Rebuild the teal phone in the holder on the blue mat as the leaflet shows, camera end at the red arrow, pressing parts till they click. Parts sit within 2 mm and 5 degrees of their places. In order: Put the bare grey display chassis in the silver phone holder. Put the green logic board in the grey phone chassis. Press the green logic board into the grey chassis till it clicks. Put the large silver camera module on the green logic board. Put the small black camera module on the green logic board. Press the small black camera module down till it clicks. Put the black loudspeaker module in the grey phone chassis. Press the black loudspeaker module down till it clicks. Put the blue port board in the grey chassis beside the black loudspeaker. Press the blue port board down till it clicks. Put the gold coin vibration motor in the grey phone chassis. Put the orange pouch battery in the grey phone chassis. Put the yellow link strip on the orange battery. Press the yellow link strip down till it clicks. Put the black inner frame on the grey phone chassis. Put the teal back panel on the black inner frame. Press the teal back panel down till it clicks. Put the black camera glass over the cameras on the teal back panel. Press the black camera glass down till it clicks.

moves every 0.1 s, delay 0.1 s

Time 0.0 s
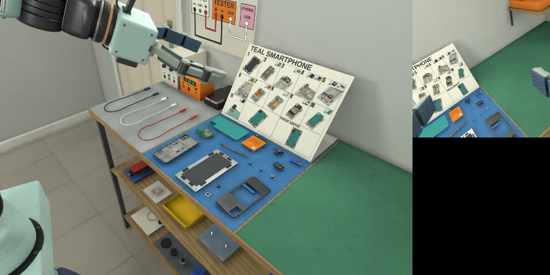C537 R502552381586543528529504404138e382495303

hold
B500499502
B501496507
B503491515
B505487523
B506483530
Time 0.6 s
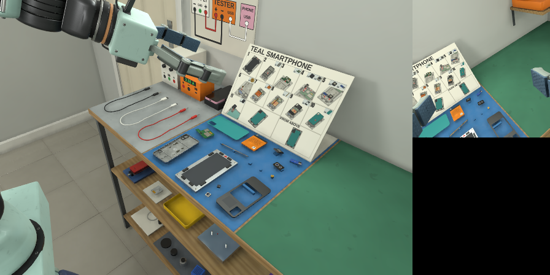C537 R501552382585543530531504405138e384495301

B507479536
B508476542
B509473547
B511470552
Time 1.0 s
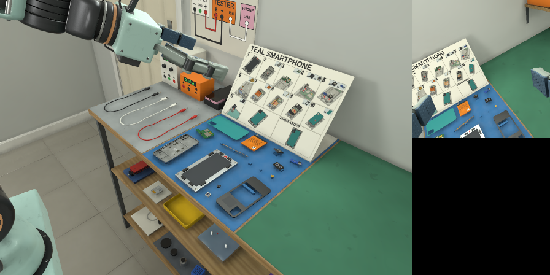C537 R501552386582543539541504409138e393495293

B512467557
B513466561
B513465563
B513464564
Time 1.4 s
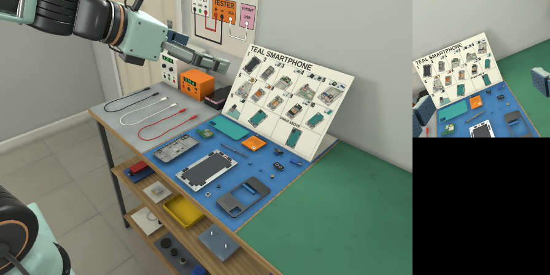C537 R499552392574543552556504417138e408495282

B513463565
B513463564
B513464563
B513465562
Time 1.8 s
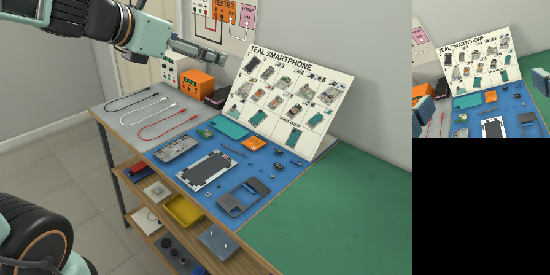C537 R495552398562543565571504430138e428495273

B513467559
B512469555
B510471550
B509474545
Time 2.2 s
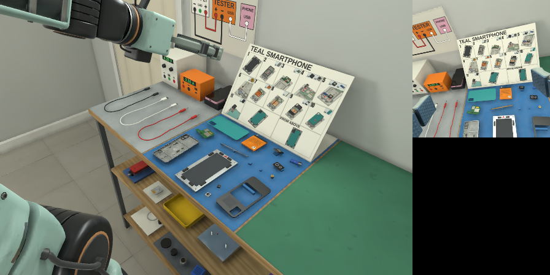C537 R491552404549543576583504444138e448495268

B508478540
B506481534
B505485527
B503489519
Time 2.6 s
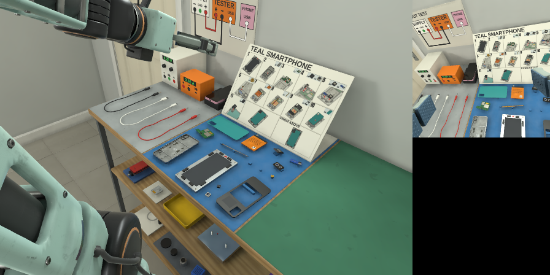C537 R488552407539543581589504455138e462495267

B502493512
hold
hold
hold
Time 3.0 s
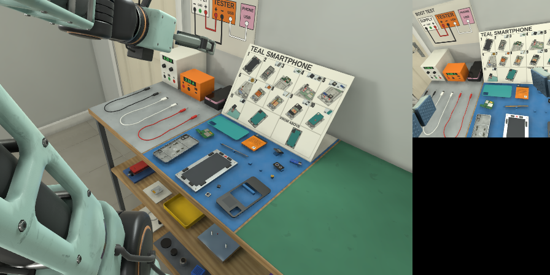C537 R486552408536543583591504458138e466495267

hold
hold
hold
R499503502499500501500
R499507504498500502500
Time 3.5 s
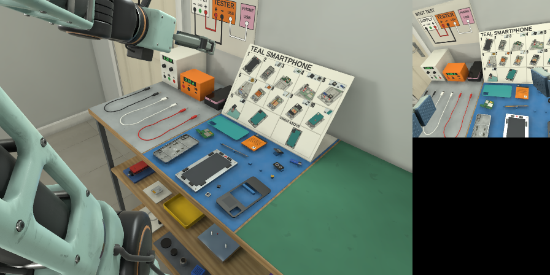C537 R486552408536543583591504458138e466495267

R498511507498500504500
R497515510497500506500
R495520512495501507500e507493524
R494525514494501507500e508492529
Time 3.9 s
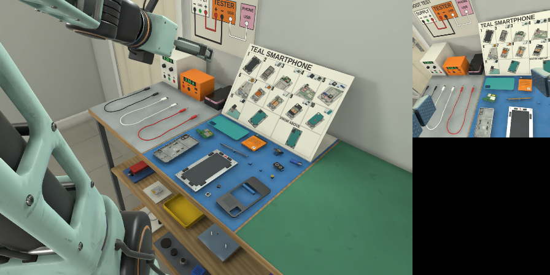C537 R485557411533549581590509458138e467493272

R494529516493502508500e506493534
R493533518492502509500e503494538
R491537518492502509500e501495541
R491540518491503509500e498497545
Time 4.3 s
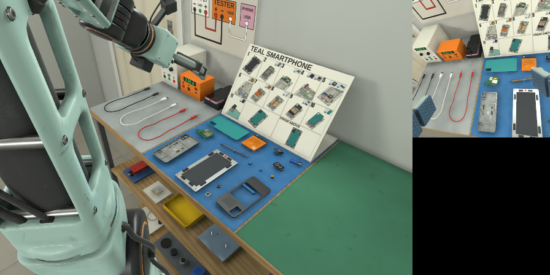C537 R482571419528562573587515454138e469490287

R490544518491504508500
R490546517491504507500
R490547516491504506500
R491547515491505505500e482509549
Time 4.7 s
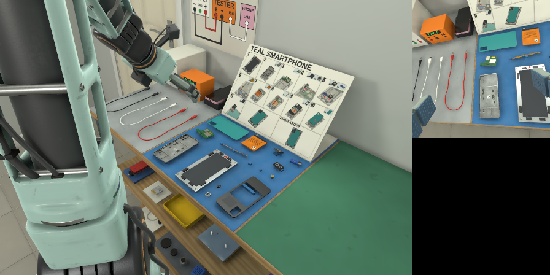C537 R478590427525574562582518446138e467490308

R492548514492505503500e475513548
R491546514493504501500e473516545
R495544512494505500500e472519542
R495541512495505499500e469522538
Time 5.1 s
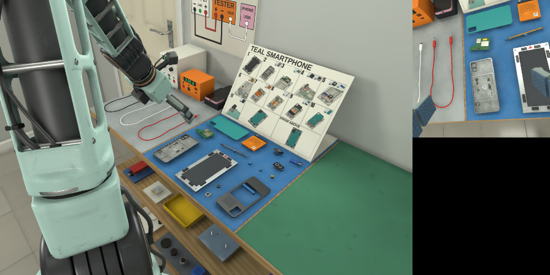C537 R475611433526582550577514438138e458495329

R496538511497504497500e468524533
R497535511498503496500e467526529
R498531511498503496500e467526524
R498526510499502496500e468526519
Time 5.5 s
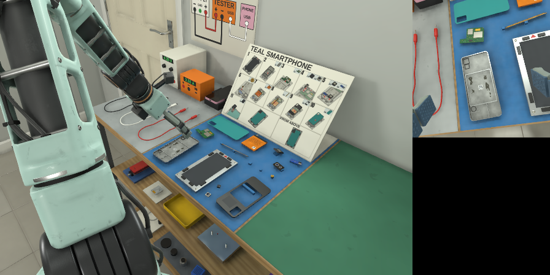C537 R473628438533584544573507432138e444506345

R498523509500502496500e470525515
R498519509501501496500e472524512
R498515509501500496500e475522508
R498512507501500496500e480519506
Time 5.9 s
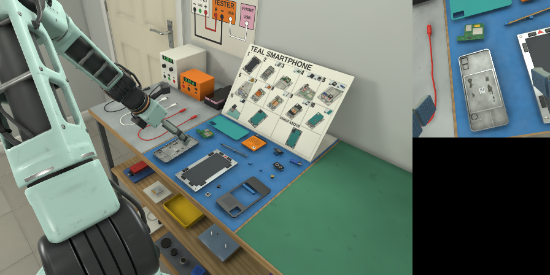C537 R472638443539582543572502430138e432517352

R498509506501500497500e484516504
R499506504501500498500e488512503
R499504503501500498500
hold
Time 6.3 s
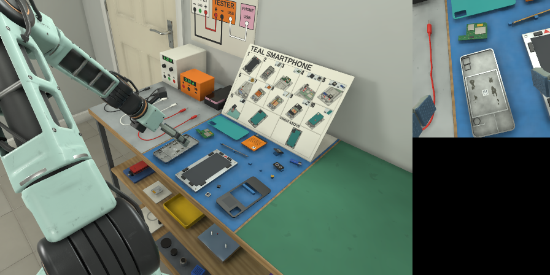C537 R471641445542580544572500430138e425524354

R500501500
hold
hold
hold
R501505502500500500460
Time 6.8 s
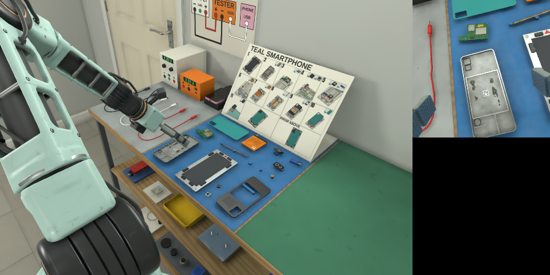C537 R471642445543579544572500430138e423525355

R503510503500500500460
R504515504500500500460
R504518504501499501460
R503518503
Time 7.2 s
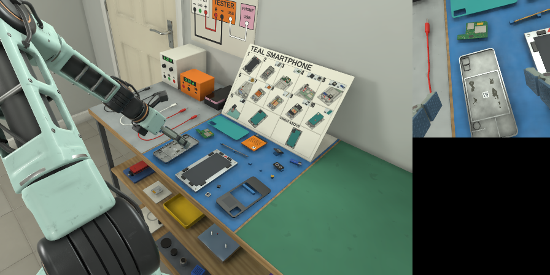C537 R473645446543579544572500430117e423528357

R502515502
R501510502
R501506501
R501503500
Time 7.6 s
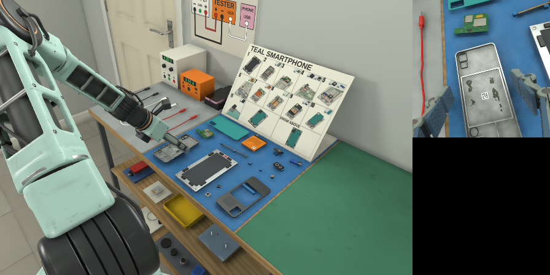C537 R473652448542579545572501431090e422533360

hold
hold
R500500500500500500479
hold
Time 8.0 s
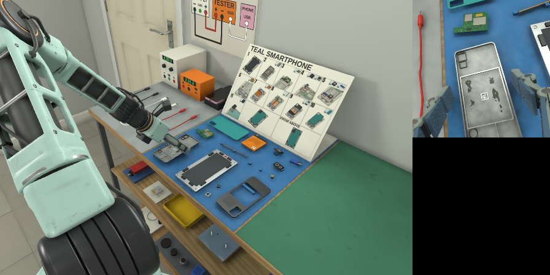C537 R474653448542579545572501431090e422534361

hold
hold
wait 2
R500500500500500500494
hold
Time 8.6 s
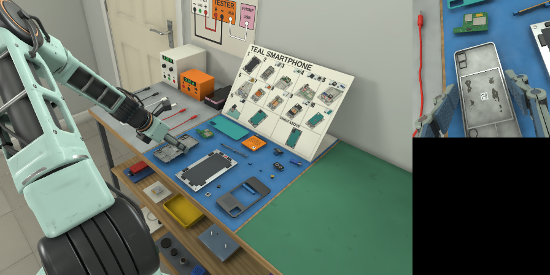C537 R474653448542579545572501431073e422534361

hold
hold
hold
R501492498
R505483495
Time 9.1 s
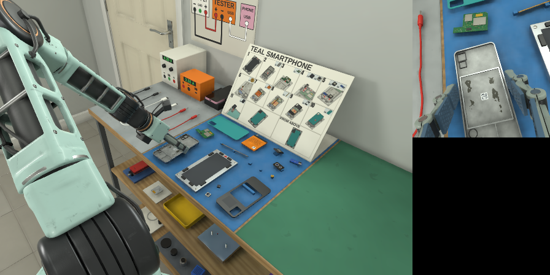C537 R474653447542579545572501431073e422534361

R514477487500501500500
R524476478
R531481470500502500500
R535490466
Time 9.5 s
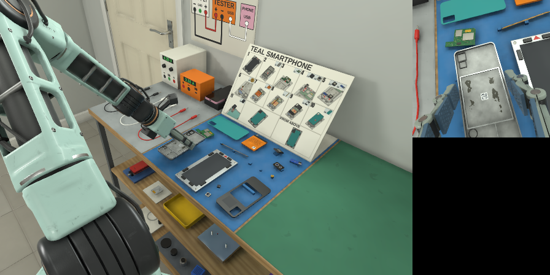C537 R481643440542579545572502430073e425525356

R536500467499503500500
R535507468
R528513474500502499500
R520517480
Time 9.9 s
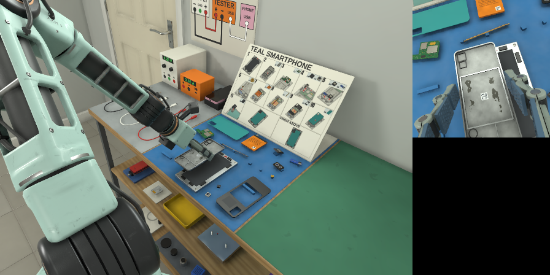C537 R496644426543579543569501428073e428521354

R511516489
R505513495
R502507498
hold
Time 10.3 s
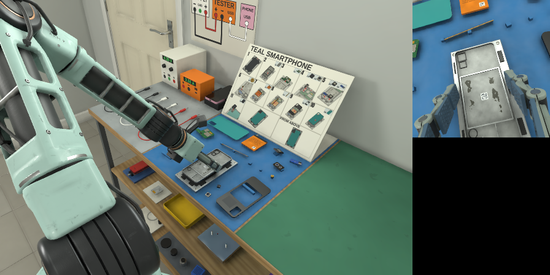C537 R501650421544579543569501427073e424528358

hold
hold
R499501500
R499501500500500501500
R499503500
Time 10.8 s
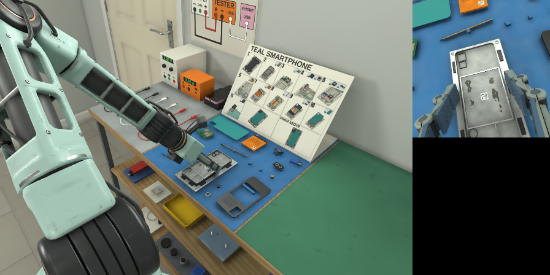C537 R501651421544579543569501427073e424528358

R500505500
R500504500
hold
hold
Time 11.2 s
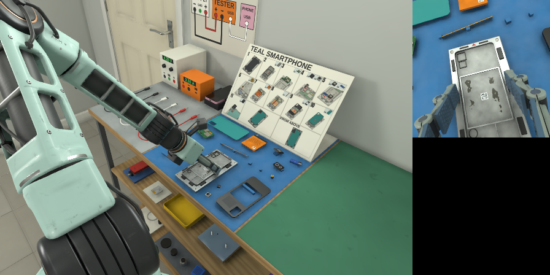C537 R500652421544579543569501427073e424529359

R500501500499500501500
hold
R500500501499500501500
hold
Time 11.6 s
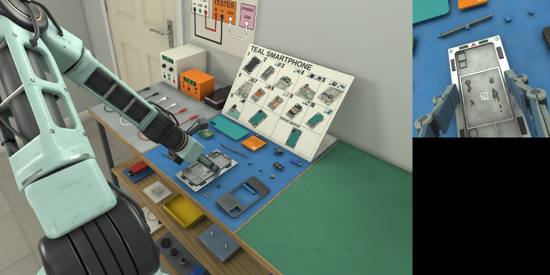C537 R501652421543580542569501427073e426528359

hold
hold
R500500500500500500514
R500500500500500500507
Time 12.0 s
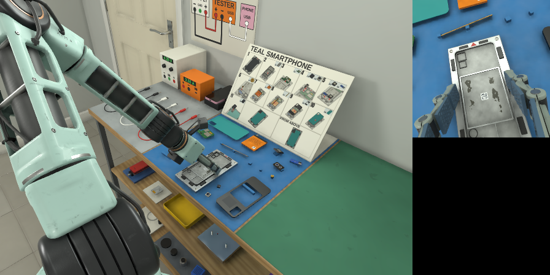C537 R501652421543580541569501427073e427527359

hold
hold
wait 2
R500492502
R499484507500500500486
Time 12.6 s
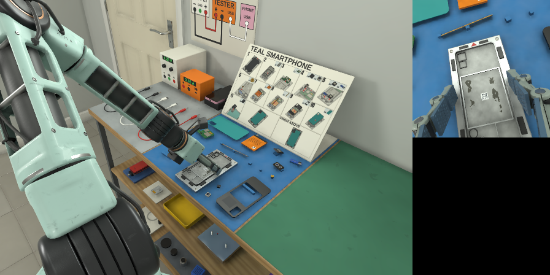C537 R500652421543580541569501427080e427527359

R497479520501502499500
R495478533501504499500
R494482543501506499500
R496488548501507498500
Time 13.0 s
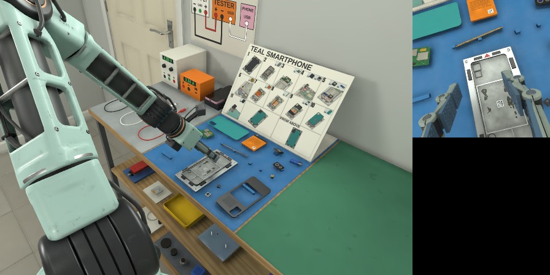C537 R499644430545580541566501425066e432522357

R495496549501506498500e507518520
R495501549501505499500e505524522
R497506548502505499500e505530525
R498511546502505499500
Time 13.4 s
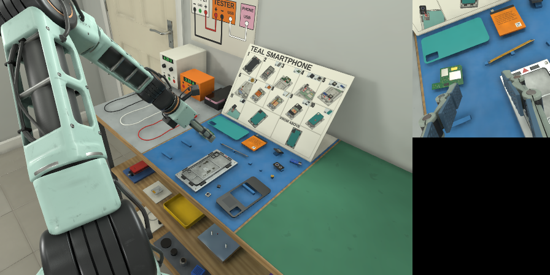C537 R497641451550578537559500419066e436528365

R500516537501503499500
R503518527501501499500
R504516516
R503513508
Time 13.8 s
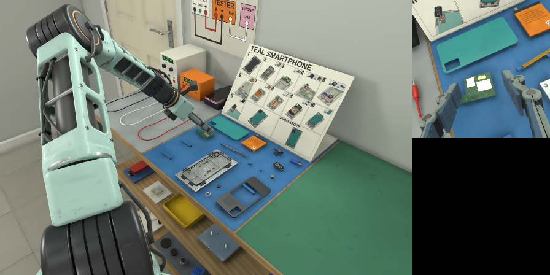C537 R498647467554577534554500416066e440542375

R502506503
R500501501
hold
hold
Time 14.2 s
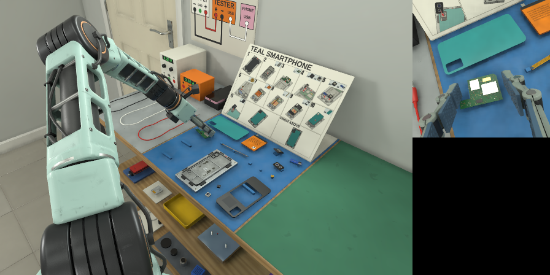C537 R498650470554577535554500416066e441545377

R502504501
R503507502500500500492
R502507501
R501505500
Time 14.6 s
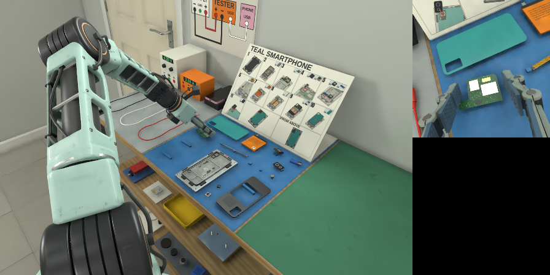C537 R499652470554577535554500416065e441546378

hold
hold
R500500500501500500487
hold
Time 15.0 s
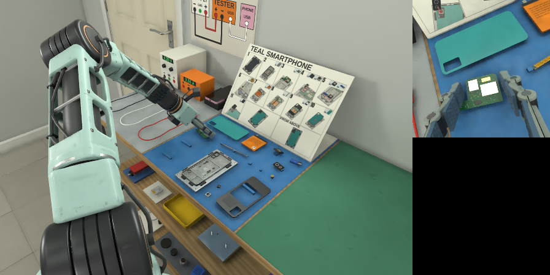C537 R499653470554577535554500416058e441547378

hold
hold
hold
R500501499499500500495
hold
